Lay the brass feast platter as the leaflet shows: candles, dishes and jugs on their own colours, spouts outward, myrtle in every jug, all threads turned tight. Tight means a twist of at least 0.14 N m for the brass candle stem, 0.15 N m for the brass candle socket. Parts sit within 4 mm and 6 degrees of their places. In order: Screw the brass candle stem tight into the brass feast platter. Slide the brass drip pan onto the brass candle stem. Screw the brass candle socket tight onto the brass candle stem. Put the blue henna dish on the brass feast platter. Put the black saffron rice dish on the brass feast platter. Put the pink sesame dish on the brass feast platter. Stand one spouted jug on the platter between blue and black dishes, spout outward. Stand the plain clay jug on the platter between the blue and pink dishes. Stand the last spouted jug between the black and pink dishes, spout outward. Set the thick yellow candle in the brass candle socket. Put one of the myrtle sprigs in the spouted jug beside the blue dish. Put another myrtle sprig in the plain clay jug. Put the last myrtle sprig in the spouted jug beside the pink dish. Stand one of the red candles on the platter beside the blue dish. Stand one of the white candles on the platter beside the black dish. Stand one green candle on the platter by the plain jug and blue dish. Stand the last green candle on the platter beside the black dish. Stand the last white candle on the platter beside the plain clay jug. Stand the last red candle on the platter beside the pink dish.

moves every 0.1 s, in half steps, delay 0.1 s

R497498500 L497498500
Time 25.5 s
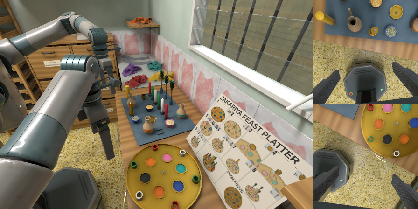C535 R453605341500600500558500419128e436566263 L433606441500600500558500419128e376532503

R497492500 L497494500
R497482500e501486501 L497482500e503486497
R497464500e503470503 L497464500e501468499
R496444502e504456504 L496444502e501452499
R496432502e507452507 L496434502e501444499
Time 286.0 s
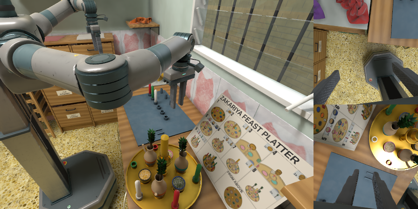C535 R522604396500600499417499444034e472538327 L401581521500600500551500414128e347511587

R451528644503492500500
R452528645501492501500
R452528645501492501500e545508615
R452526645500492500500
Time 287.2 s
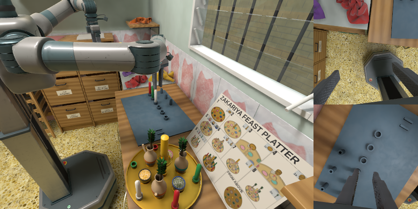C535 R500618468499600499425499434034e489543387 L401581521500600500551500414128e347512586

R462520615501492499500
R470518590501492499500
R476514568501492499500
R484508546
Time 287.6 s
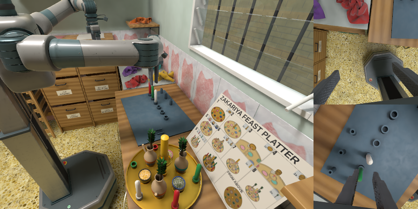C535 R494622486500600499428499430034e487546403 L401581522500600500551500414128e347511587

R489504529501494499500
hold
hold
hold
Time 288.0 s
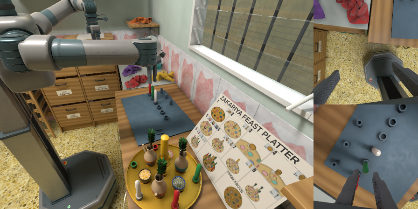C535 R493623491500600499430500428034e486546407 L401581522500600500551500414128e347511587

R499498499
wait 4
R500498494
hold
hold
hold
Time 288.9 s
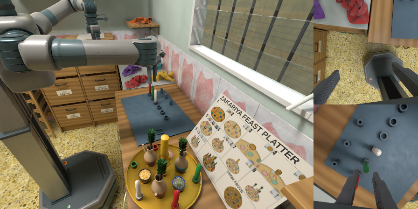C535 R493623491500600500430500428034e486546406 L401581522500600500551500414128e347511587

R500498497
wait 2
R500510497
R500522497
R500540497
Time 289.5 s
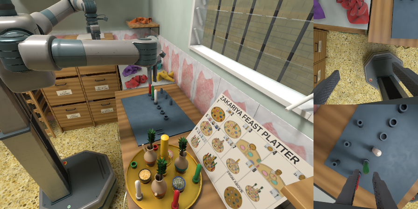C535 R493624491500600500430500428034e486547406 L401581522500600500551500414128e347511587

R500552497
R497556497
R497552497
R497540497
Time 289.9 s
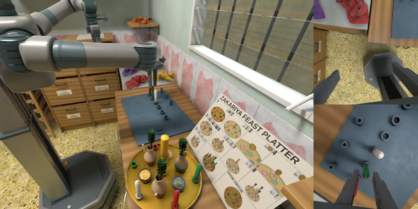C535 R493633491500600499430500428034e486552407 L401581522500600500551500414128e347511587

R500528497
R499516499
hold
hold
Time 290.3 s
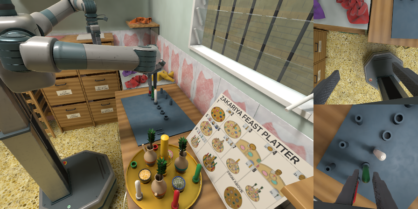C535 R493637491500600500430500428034e486554407 L401581522500600500551500414128e347511587

hold
R500500497501500501466
hold
hold
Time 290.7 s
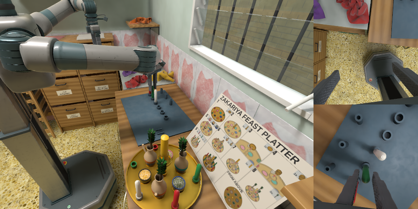C535 R493637491500600500430500428017e486554407 L401581522500600500551500414128e347511587

hold
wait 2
R497486497
R497472497
R496446496
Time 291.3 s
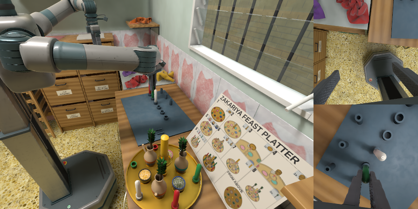C535 R493636491500600500430500428017e486554406 L401581522500600500551500414128e347511587

R494422489
R484404468
R469398440
R451418409
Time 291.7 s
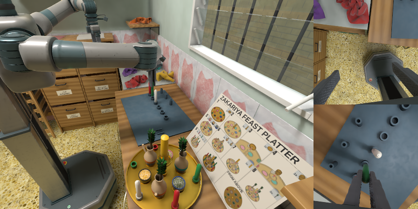C535 R492625488500600500430500428017e487546401 L401581522500600500551500414128e347511587

R441444383e513466396
R436474367e509480381
R437494357
R444504353
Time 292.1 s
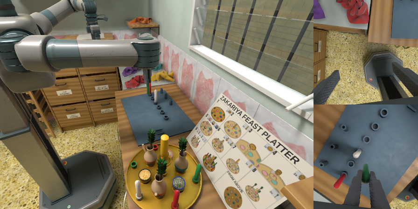C535 R485616474501600501430501428017e489542388 L401581521500600500551500414128e347511587

R453510350
R462510348
R470512347
R477512345
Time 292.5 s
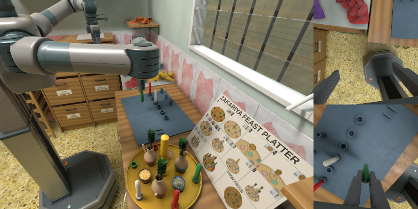C535 R476617448500600501430501428017e486543360 L401581521500600500551500414128e347511587

R482512345e453500353
R488510345
R491510345
R494510345
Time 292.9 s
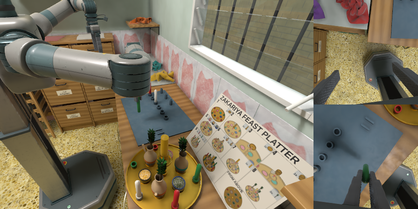C535 R474619423500600501430501428017e477543335 L401581521500600500551500414128e347511587

R495510346
R496510347
R496510347
R499510347
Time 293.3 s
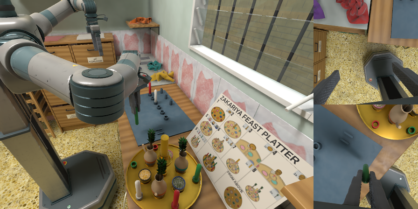C535 R474621399500600501430500428017e461544312 L401581521500600500551500414128e347511587

R499508347499500499500
R499508347
R501510349
R500512361
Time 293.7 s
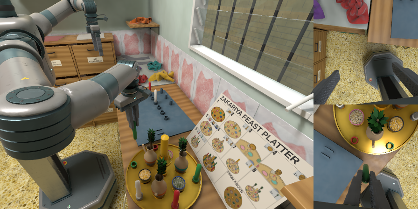C535 R474623375500600501430501428017e441543294 L401581521500600500551500414128e347511587

R499516380e402496443
R499522408e430500463 Le503504500
R498526435
R501524462
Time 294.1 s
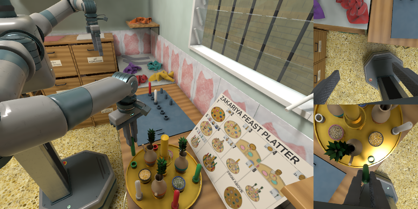C535 R474626357500600501430500428017e428542287 L401581521500600500551500414128e347512587

R497520480
R497512492
hold
hold
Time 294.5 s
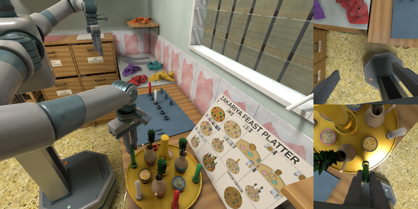C535 R474630352500600500430500428017e425542285 L401581521500600500551500414128e347512587

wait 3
R497498503
R496496504
hold
hold
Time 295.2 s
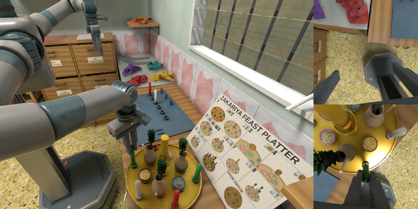C535 R474630353500600500430500428017e425542286 L401581521500600500551500414128e347512587

hold
R497504503
R499508501
R499514501
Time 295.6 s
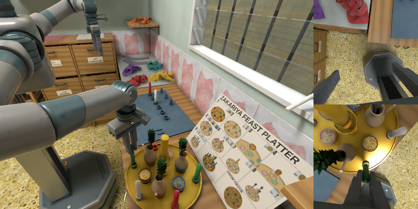C535 R474630353500600500430500428017e426542286 L401581521500600500551500414128e347512587

R497514500
R497518500
R497520500
R497522500
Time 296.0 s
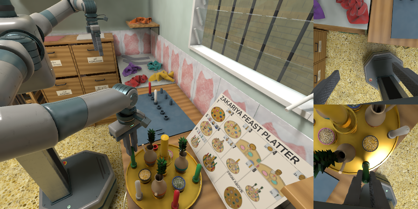C535 R474633353500600500430500428017e426542286 L401581521500600500551500414128e347512587

R497522500
R497520500
R497516500
hold
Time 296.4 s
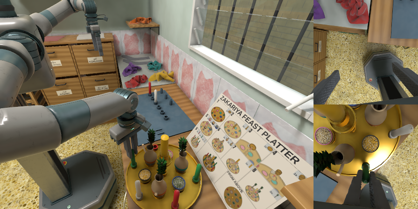C535 R474637353500600500430500428017e428542287 L401581521500600500551500414128e347512587

hold
hold
hold
R497498500
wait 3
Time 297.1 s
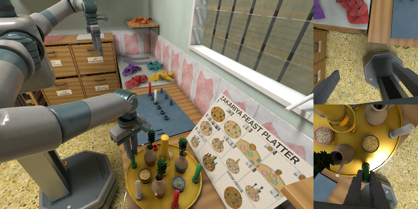C535 R474637353500600500430500428017e427542287 L401581521500600500551500414128e347512587

R499498501500500500517
hold
R497500503
hold
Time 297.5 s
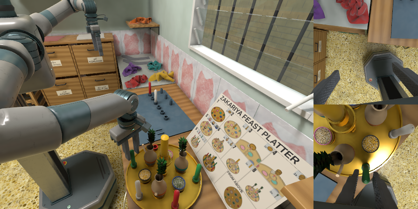C535 R474637353500600500430500428034e428542287 L401581521500600500551500414128e347512587

hold
hold
R497484500
R497466500
R497440503
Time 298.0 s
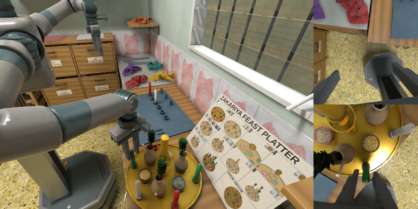C535 R474637353500600500430500428034e428542287 L401581521500600500551500414128e347512587

R499422510
R504414540
R513418573
R519438607500502500500
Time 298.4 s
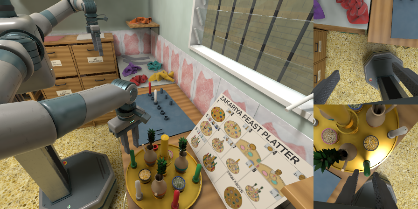C535 R474627354500600500430500428034e426542286 L401581521500600500551500414128e347512587

R523458627
R523480638
R525490642500502500500
R523498641e628506609
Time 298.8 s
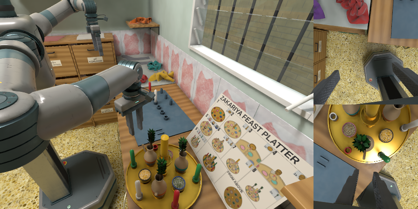C535 R479619375500600500430500429034e448543299 L401581521500600500551500414128e347512587

R522502642500504500500
R523504644
R525504642
R525504642501502499500
